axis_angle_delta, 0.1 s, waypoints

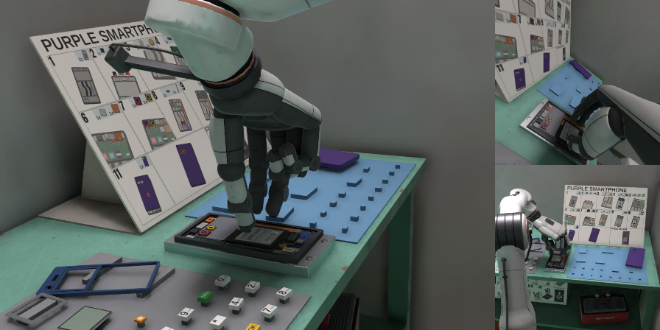R 616 43 821, 0 -1 -100, 3 -100 1, 29, tips 22 41 177, 33 92 178, 9 92 178, -14 57 94, -30 56 85. Base. Camera 281 654 1098, 47 -83 -30, -88 -47 -5

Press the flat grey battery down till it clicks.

position: -0.1 0.2 -0.4; rotation: 0.94 0.34 0.07 0.5; gripper: 3.0; thumb: 0.0 0.0 0.0; index: 0.0 0.0 0.0; middle: 0.0 0.0 0.0; ring: 0.0 0.0 0.0; little: 0.0 0.0 0.0
base: 0.0 0.0 0.0
